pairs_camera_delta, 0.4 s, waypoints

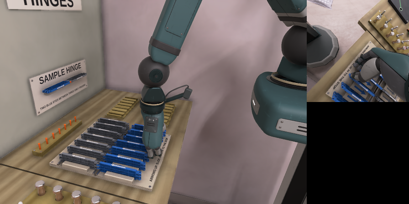R 15 129 612, 13 49 86, -24 86 -46, 17, tips 15 31 124, 24 63 125, 6 63 125. Base. Camera 414, 4 -91 -41

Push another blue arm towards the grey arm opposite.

position x=+29 y=-7 z=+19 rotation rx=-0.1 ry=+0.1 rz=+0.2 grip=+1 thumb thumb_x=+0 thumb_y=+0 thumb_z=+0 index index_x=+0 index_y=+0 index_z=+0 middle middle_x=+0 middle_y=+0 middle_z=+0 | base forward=+0 left=+0 turn_left=+0.0
